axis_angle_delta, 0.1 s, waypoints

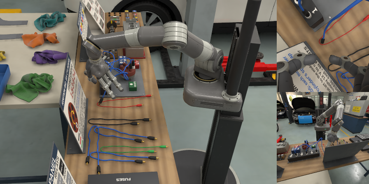R 606 120 151, 0 -22 -98, -91 41 -9, 28, tips 0 -27 158, 30 124 158, 0 25 160, -30 119 162. Base. Camera 198 1501 1171, 11 -79 -60, -99 -17 3

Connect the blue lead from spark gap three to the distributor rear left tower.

position: 1.4 0.6 -5.6; rotation: -0.01 0.00 -1.00 1.5; gripper: 2.8; thumb: 0.0 0.0 0.0; index: 0.0 0.1 -0.1; middle: 0.0 0.0 0.0; ring: 0.0 0.6 -0.6
base: 0.0 0.0 0.0
